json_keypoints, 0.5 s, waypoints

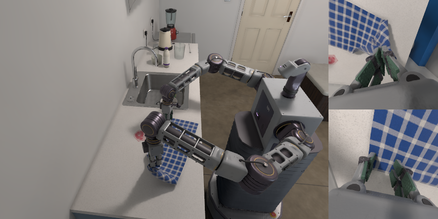R 660 -87 931, -1 0 -100, 21 98 0, 49. L 669 380 1101, -1 1 -100, -41 91 1, 4. Camera 566 908 1844, 9 -77 -64, -99 -11 0
{"right": {"points": [661.2, -86.9, 1050.5, 653.0, -121.0, 930.6, 667.3, -53.2, 930.4]}, "left": {"points": [669.9, 379.3, 1220.8, 664.1, 391.2, 1100.9, 674.1, 369.1, 1100.6]}}

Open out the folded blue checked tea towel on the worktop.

{"right": {"points": [661.2, -85.2, 1047.6, 653.8, -114.6, 927.7, 666.5, -56.7, 927.4]}, "left": {"points": [669.9, 379.6, 1220.7, 665.0, 389.6, 1100.8, 673.2, 371.3, 1100.6]}}
